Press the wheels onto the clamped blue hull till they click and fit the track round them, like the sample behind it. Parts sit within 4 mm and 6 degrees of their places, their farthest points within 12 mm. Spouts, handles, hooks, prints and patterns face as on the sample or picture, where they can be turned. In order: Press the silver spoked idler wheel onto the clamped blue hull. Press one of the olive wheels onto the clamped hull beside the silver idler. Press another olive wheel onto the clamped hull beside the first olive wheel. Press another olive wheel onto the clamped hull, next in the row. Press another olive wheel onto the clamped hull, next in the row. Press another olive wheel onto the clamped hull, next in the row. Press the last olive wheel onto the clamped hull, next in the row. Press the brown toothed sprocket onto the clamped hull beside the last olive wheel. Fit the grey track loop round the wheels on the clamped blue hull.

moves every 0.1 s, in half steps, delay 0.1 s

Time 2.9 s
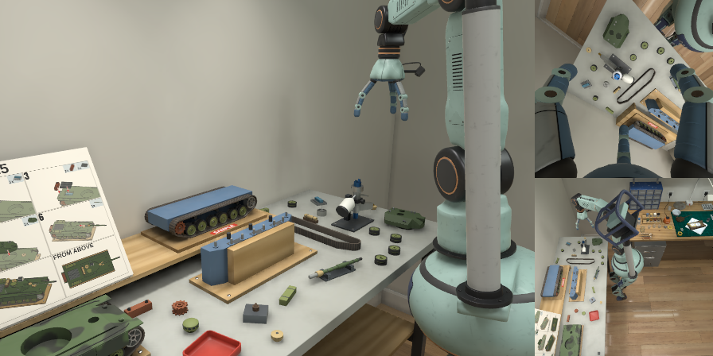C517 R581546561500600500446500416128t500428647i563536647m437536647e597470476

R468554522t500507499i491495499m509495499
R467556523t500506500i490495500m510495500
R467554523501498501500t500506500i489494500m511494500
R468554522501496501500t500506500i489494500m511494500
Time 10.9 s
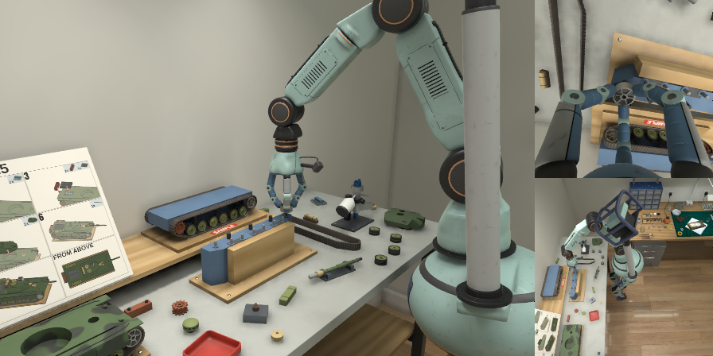C517 R511601521500600500413500450027t500479646i519511645m482510646e569481492

hold
hold
hold
R500502500t500519491i478486487m523487486
R500504500t500525486i471482480m530482478
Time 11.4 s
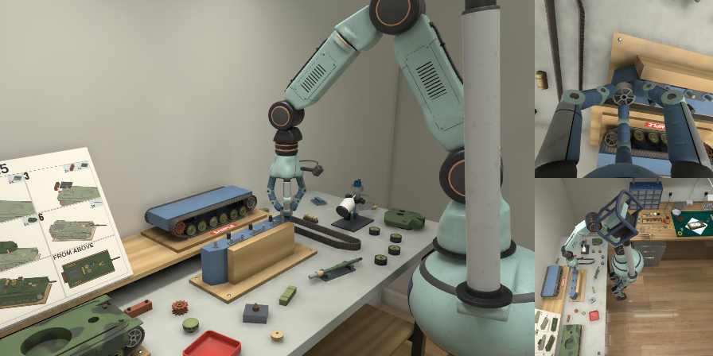C517 R511602521500600500414500450027t500478646i519511645m482510646e568481492

R500506500i470482479m531482477
R500508500t500525486m531482478
R500516500
R500522500
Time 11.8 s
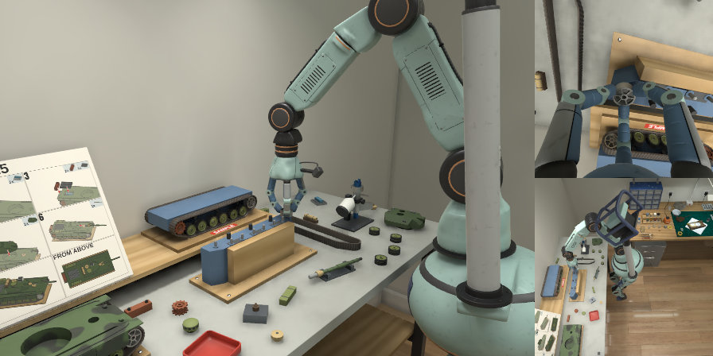C517 R511604521500600500414500450026t500479645i519511645m483510646e567482492

R500532500t500528483i467480475m534480473
R500538500t500531481i464479471m538478468
R500540500t500534478i461477467m540477464
hold
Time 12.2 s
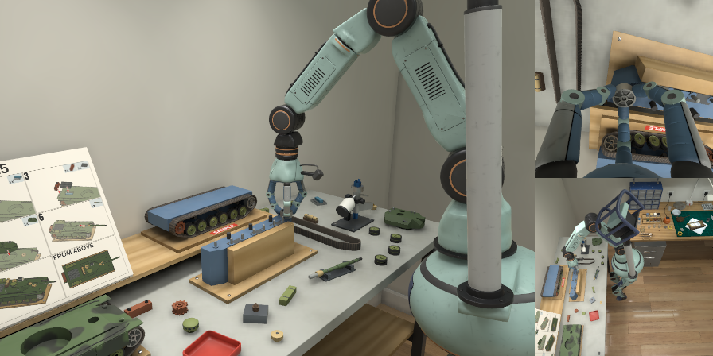C517 R511605521499600500414500450025t500479645i519510644m484509644e566482493

R501524499i461478468
R501510499
R500502500
R500496500
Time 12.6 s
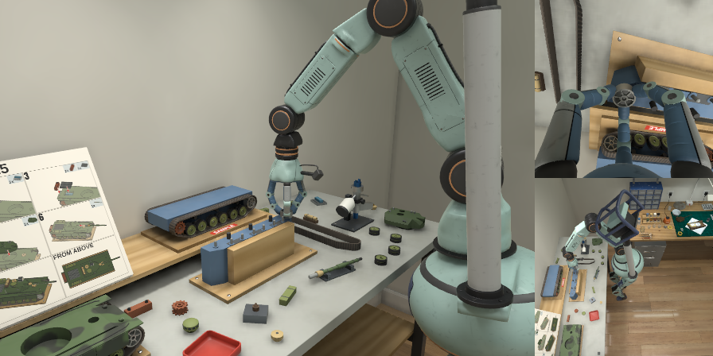C517 R511605521500600500414500450025t500480645i518511644m483509644e567482493

hold
Rt500532480i463478470m538478468
R500496500t500529483i466480474m535480472
Rt500526485i468482478m532482476
hold
Rt500530482i465480473m535480471
Rt500533479i462478468m538478466
Rt500534478i460477466m540477464
R501498499t500527485i468482477m532481476
Rt500510496i488493494m512493494
R501500499t500499500i501500500m499500500
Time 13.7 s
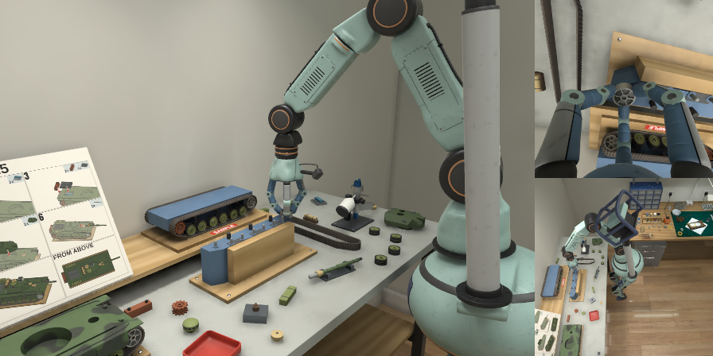C517 R511604521500600500414500450027t500478646i519511645m483510645e567482492

Rt500497500i503501500m498502500
Rt500495500i504502500m497502500
R500500500
Rt500498500m498501500
Rm497502500
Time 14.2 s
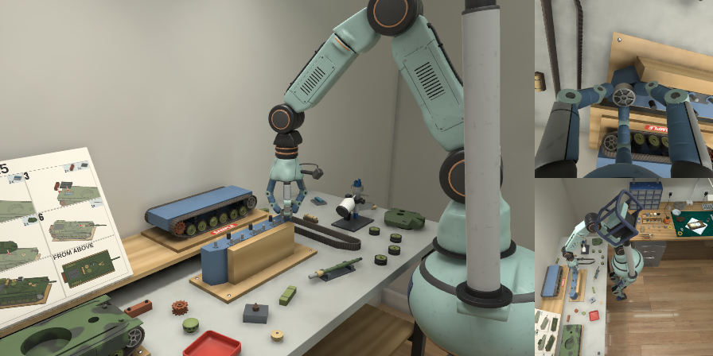C517 R511604521500600500414500450034t500474646i522512645m480512645e567482492

R500494500t500498500i501501501m496502500
R500474500t500498501i502501502m496502501
R506458506t500497501i502502501m497502501
R523462530499504499500
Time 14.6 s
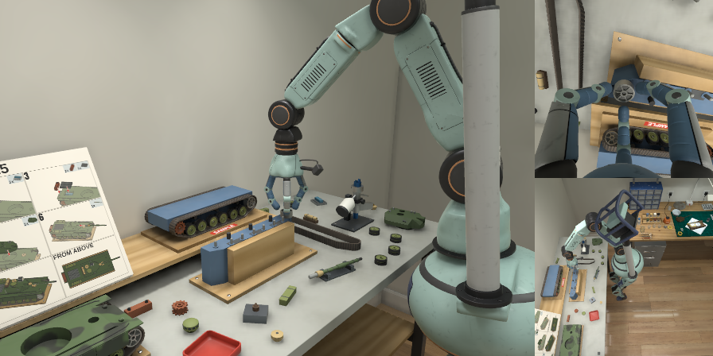C517 R511599521500600500413500450041t500471646i525514646m475514646e570480491

R541476557499510499500i501501500
R555494575499514499500
R561506580499514499500
R561510580500512500500
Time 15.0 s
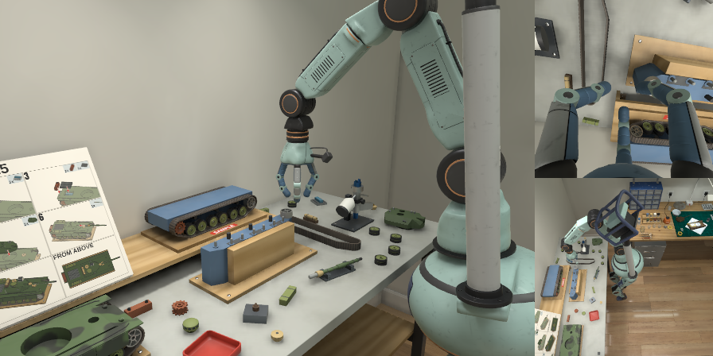C517 R522597536501600498409500458043t500470647i525515646m475515646e574479495

R561510580500512500500
R562510582499514499500
R559510582500514497500
R559510582501514499500
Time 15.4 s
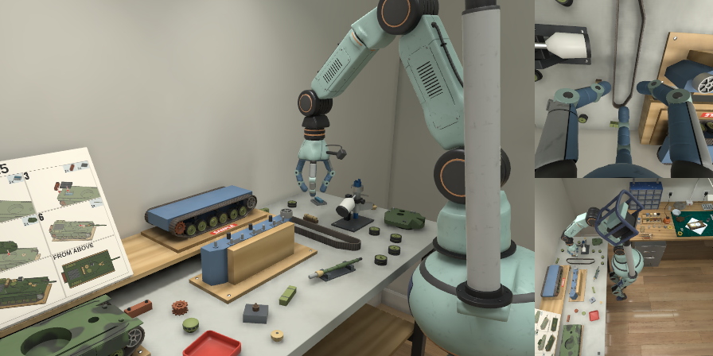C517 R535599554501600497406500467043t500470647i526515646m475515646e576481503

R561510580500514500500
R562508582500514500500
R561508580500514497500
R561510580500512497500
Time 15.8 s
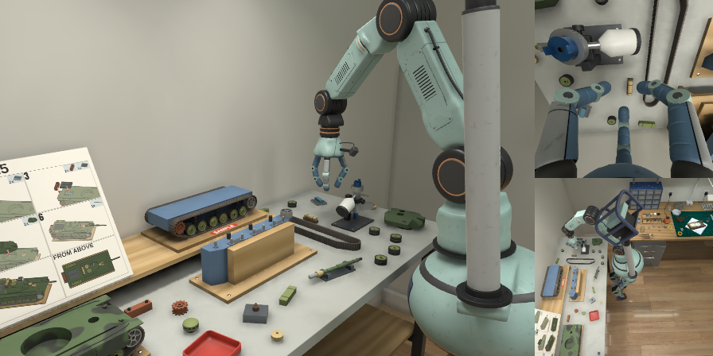C517 R548601572501600496403500477043t500470647i526515646m475515646e579485513

R559510582501512499500
R559512582501514499500
R559516579499516499500
R554534570499518499500
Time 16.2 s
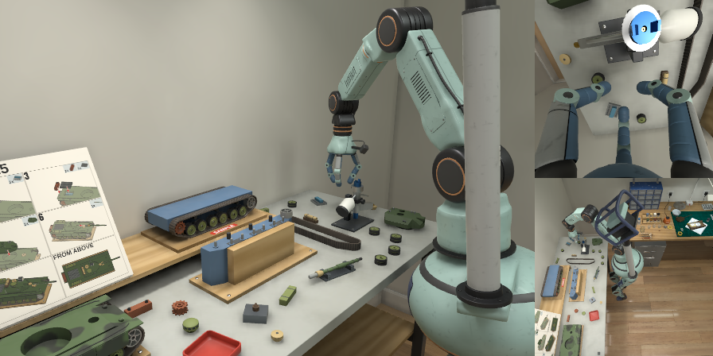C517 R561603590501600495401500487043t500470647i526515646m475515646e582492525

R544554560500516497500
R526564536501514499500
R512564516501512499500
R504542504
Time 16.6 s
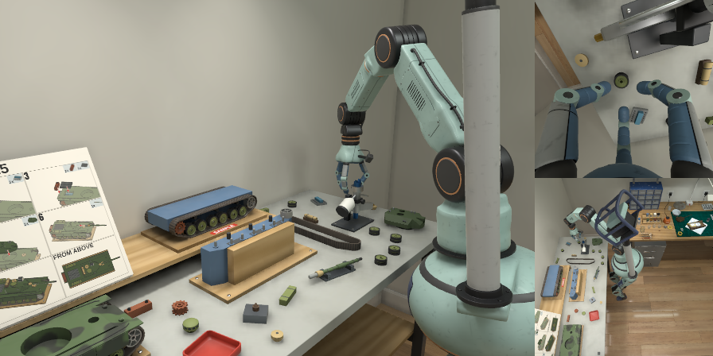C517 R568616599501600494400501498043t500470647i526515646m475515646e583501535

R500520500500502500500
R499506499
R499502499
R500502500
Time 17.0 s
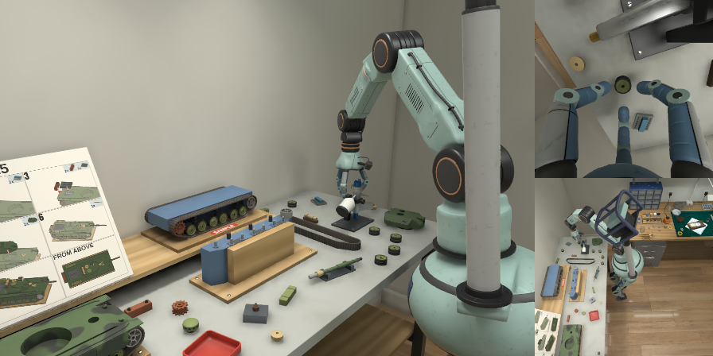C517 R568619599501600494400501499043t500470647i526515646m475515646e582502536

hold
R500500500
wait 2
R500520500
R500540503t500505500i496498500m504498500
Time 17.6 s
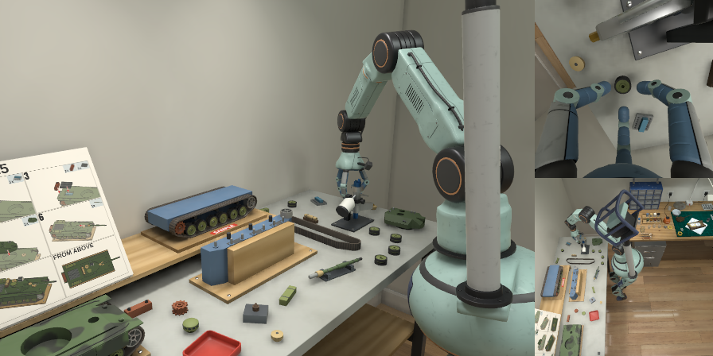C517 R568619599501600495400501499043t500470647i526515646m475515646e582503537

R500544503
R499538501t500505500m504498500
R500522500t500505500i496498500m504498500
Ri496498500m504498500
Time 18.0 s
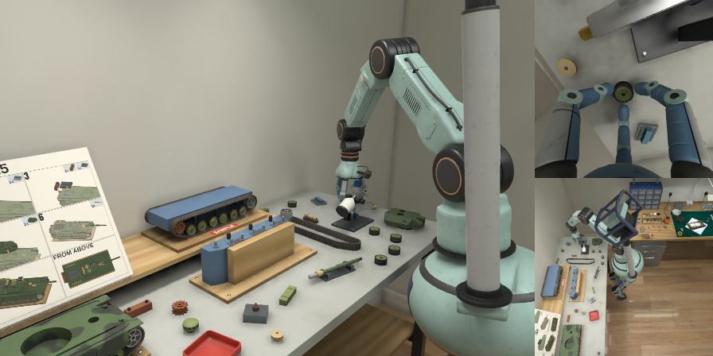C517 R568628600501600494400501499034t500476647i522513646m478513646e581507540

Rt500501500i499499500m501499500
Rt500507497i492495496m509495496
Rt500514493i483490490m518490490
Rt500519491i478487487m523487487
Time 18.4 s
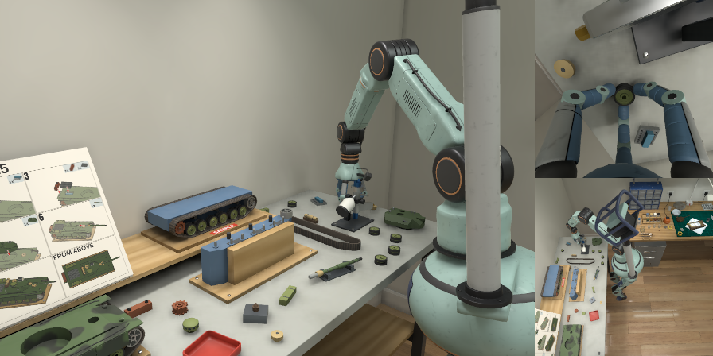C517 R568629600501600494400501499030t500478646i520512646m480511646e581507540

R500496500t500518491i478487487m522487486
R500474500500498500500t500520490i475486485m525485484
R497446497i475487485m524485485
R492422489500496500500
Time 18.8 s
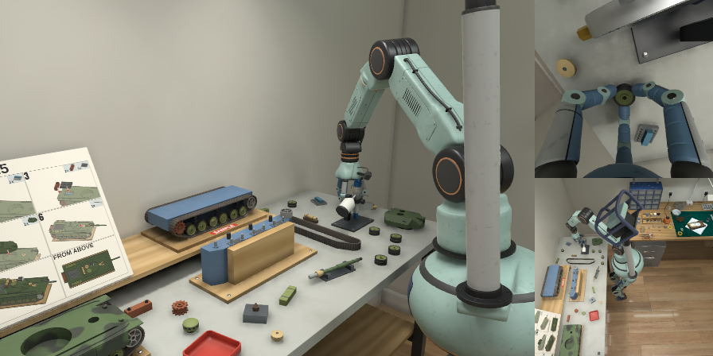C517 R568624600501600495400501498026t500480645i519510645m483511645e582504538

R483408477500494500500t500519490i475488486m523485486
R470410457500494500500
R457426438499494499500
R446450424499492499500
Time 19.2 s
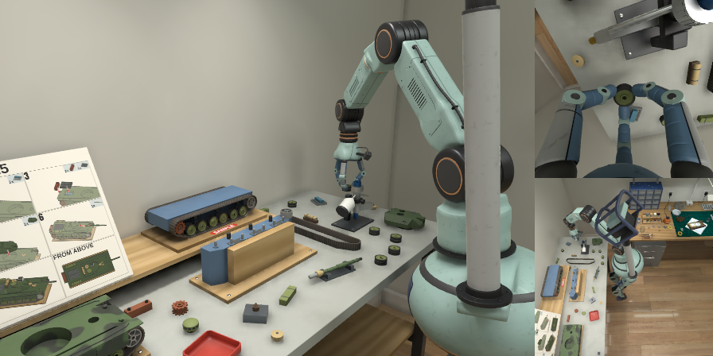C517 R563606592501600495400501495026t500480645i519511645m482511645e582492525

R441470415499490499500
R440480411499490501500
R440484411499492501500
R437486411497494500500
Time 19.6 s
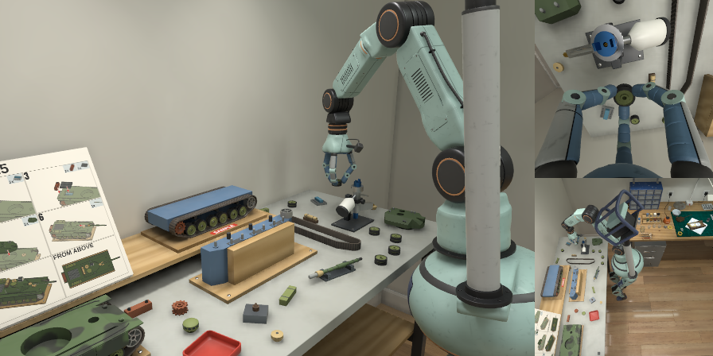C517 R550599574502600495401501488026t500480645i518511645m482511645e579484512

R437486411497494500500
R440486411499492501500
R440486411499492501500
R437486411497494500500
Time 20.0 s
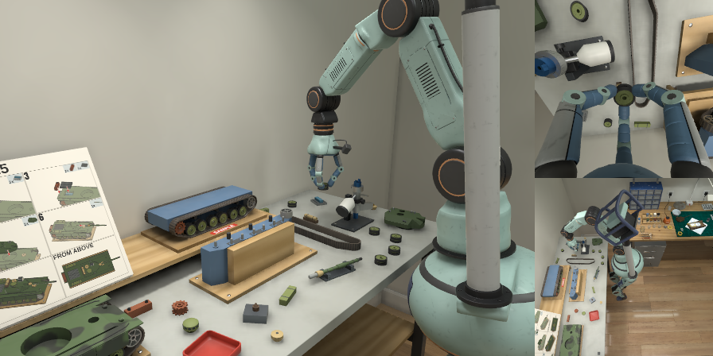C517 R537596554502600495402502482026t500480645i518511645m482511645e577480501

R437486411497494500500
R438486412499494501500
R438486412499492501500
R437486411497492500500
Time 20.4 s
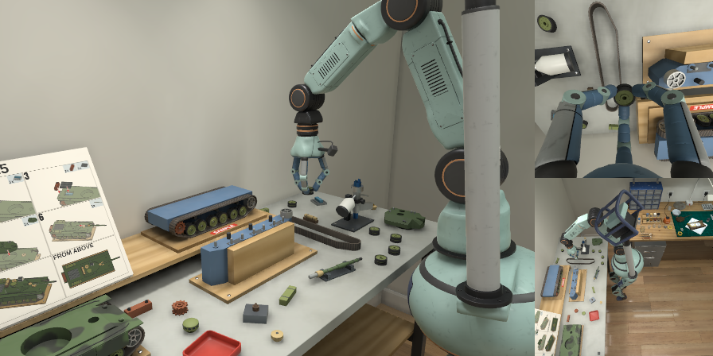C517 R524593534503600495403502478026t500480645i518511645m482511645e576478493

R438486412497494500500
R445488423499494501500
R456490437499494501500
R472494463t500518491i477488487m523485486
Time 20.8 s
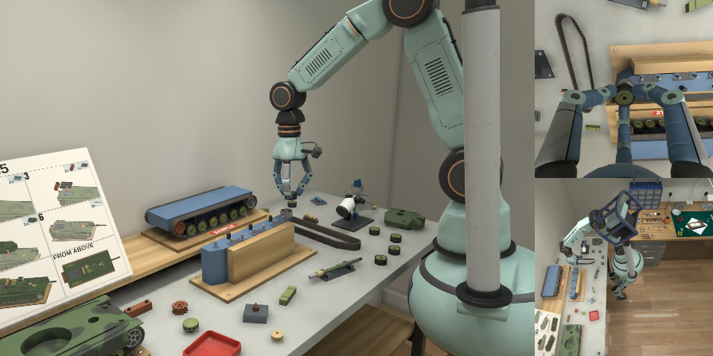C517 R513590517503600495404502473026t500480645i518511645m482511645e574478489

R486498486
R496500496
R499500499
R499500499
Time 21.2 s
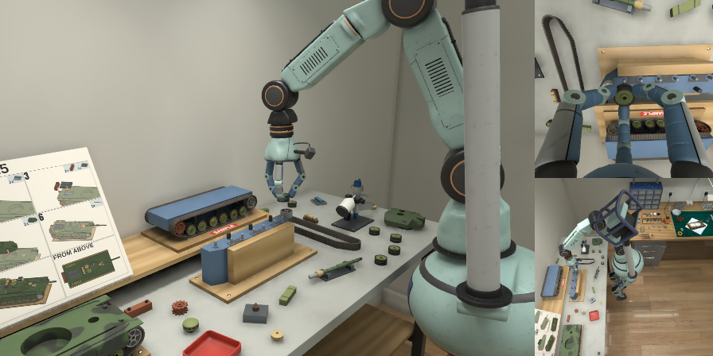C517 R509589512503600494404501472026t500480645i518511645m482511645e573478487

hold
R500500500
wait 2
R500518500503504500500
R500536500503508500500
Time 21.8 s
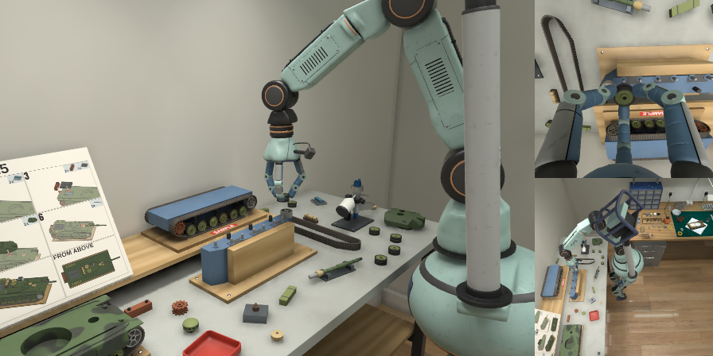C517 R509589512503600494404501472026t500480645i518511645m482511645e573478487

R500540500504510501500
R500536500504510501500
R501528499503506500500
R501522499
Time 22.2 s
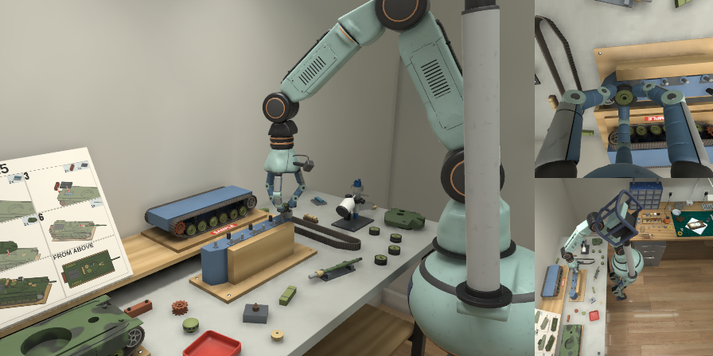C517 R508597512502600497402502478026t500480645i518511645m482511645e570480489

R500518500
R500518500
hold
hold
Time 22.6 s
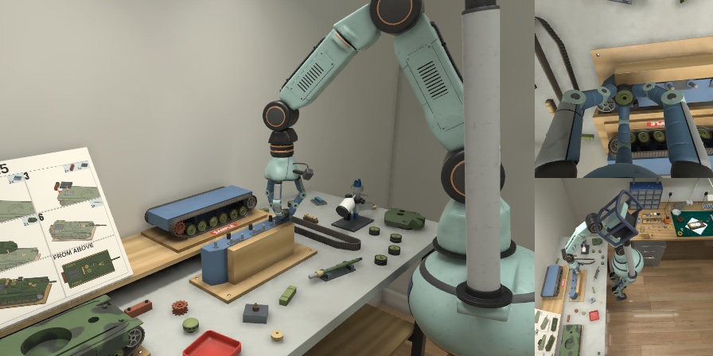C517 R509602512502600497402502479026t500480645i518511645m482511645e567481490

R500500500
hold
Rt500522488i472486483m527482481
R500502500t500532479i462479469m537477467
R500504500t500533478i461479467m538476465
R500506500i461478467
